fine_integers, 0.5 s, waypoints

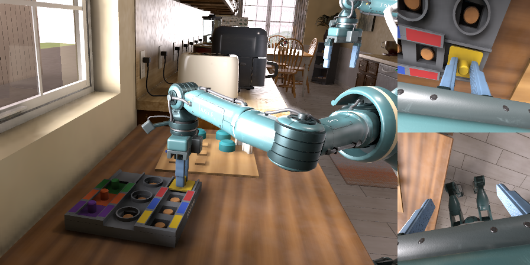R 414 -47 298, 0 0 -100, 0 -100 0, 110. L 210 611 45, 0 0 -100, 82 -58 0, 23. Base. Camera -530 900 416, 87 -39 -30, -39 -92 4
41370,-4720,29823,-31414,-5,3,11000,21029,61055,4512,27888,14443,10,2276,0,0,0

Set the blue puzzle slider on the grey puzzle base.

41370,-4721,29824,-31414,-4,3,11000,6339,71403,4505,27888,14442,11,2276,0,2,-3
